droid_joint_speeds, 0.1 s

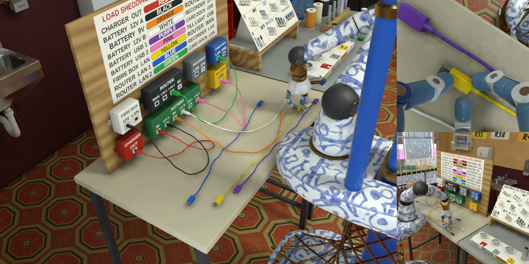R joints 103 57 77 138 93 -64 122, 296 -248 26, 1 -22 -98, -2 98 -22, 22, tips 0 -19 147, 16 9 147, -16 9 147. Torso joints 556. Base. Camera -273 1089 975, 52 -61 -60, -80 -60 -8

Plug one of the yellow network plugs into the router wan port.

[-0.05, 0.02, -0.04, -0.03, -0.03, 0.00, 0.01, 0.84, 0.000, 0.000, 0.000, 0.000, 0.000, 0.000, 0.000, 0.000, 0.000, 0.000, 0.000, 0.000, 0.00]
